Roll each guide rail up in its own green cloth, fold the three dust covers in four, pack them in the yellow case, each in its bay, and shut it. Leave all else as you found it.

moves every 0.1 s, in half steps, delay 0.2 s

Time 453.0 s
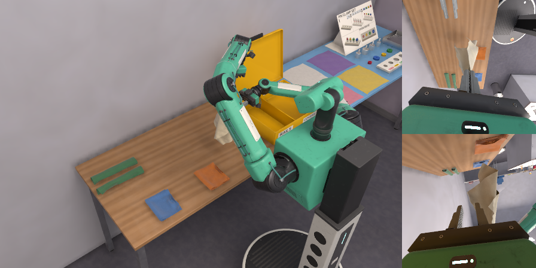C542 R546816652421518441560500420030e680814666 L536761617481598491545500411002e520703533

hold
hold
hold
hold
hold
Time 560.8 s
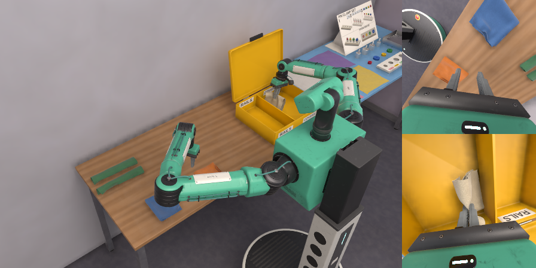C542 R616855723482597487422477442003e694786669 L485835564501600500408501539040e472769472

hold
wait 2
R510498505
R518500511500500497500
R520500514
R519500513502500499500
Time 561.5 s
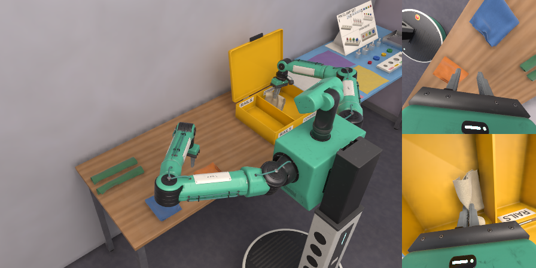C542 R617855724482597487422478442003e694786669 L485835564501600500408501539040e472769472

R520500514503500497500
R520502514
R522504513500500497500
R523504514502500496500
R523508514
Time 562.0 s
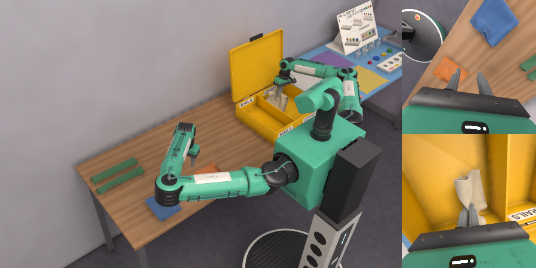C542 R622856729484598488422480441003e694786668 L485835564501600500408501539040e472769472

R522510513503500497500
R522512513
R521512511502500499500
R518514511503500497500
R518514511505500496500e490498504
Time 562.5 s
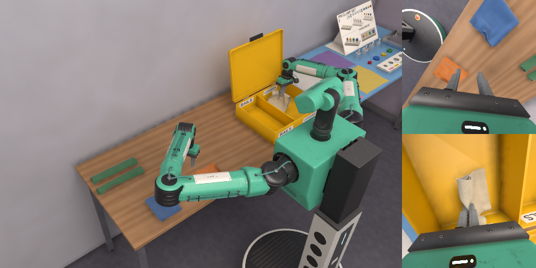C542 R629859733487599490421483441003e694788668 L485835564501600500408501539040e472769472

R516514510
R515512511503500497500
R515516508502500496500
R515516508503500495500
R515514508
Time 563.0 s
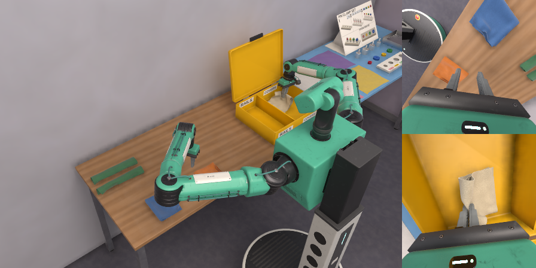C542 R633864736490599492421487441003e693788668 L485835564501600500408501539040e472769473

R512514508503500497500
R511514506503500497500
R510512505505500496500
hold
R503500497
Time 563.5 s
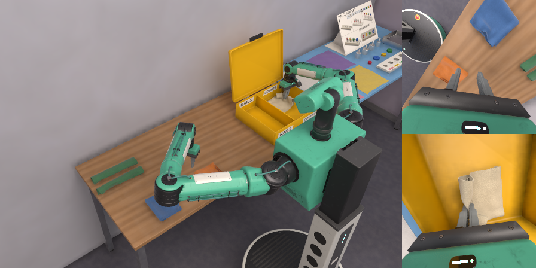C542 R636868739494600495420492440003e692790669 L485835564501600500408501539040e472769473

hold
R502498499
R502498499500500500510
R503498500500500500506
R505496503500500500504
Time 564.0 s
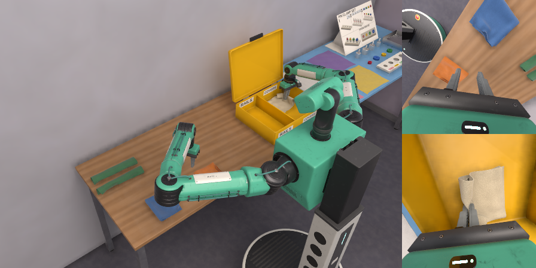C542 R636869739494600496420493440005e693790669 L485835564501600500408501539040e472769473

R508496503502500499500
R508496503502500499509
R508496503502500499500
R510496505
R511494506503500497500
